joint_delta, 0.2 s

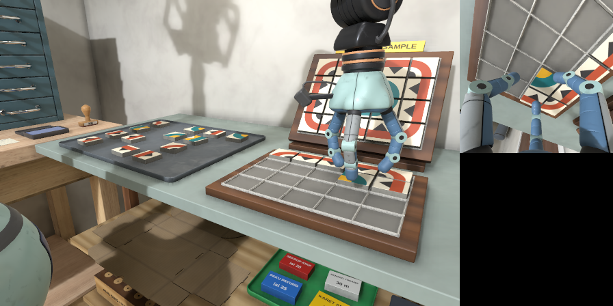R joints 41 40 82 -1 51 -39, 418 -403 58, -4 -9 -100, 100 -3 -4, 63, tips 0 -39 147, 35 20 147, -35 20 147. Torso joints 288. Base. Camera -68 -480 229, 78 54 -31, 56 -83 -1

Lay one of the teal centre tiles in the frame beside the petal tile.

R479475530496498495502t500499500i501501500m499501500 B500500500
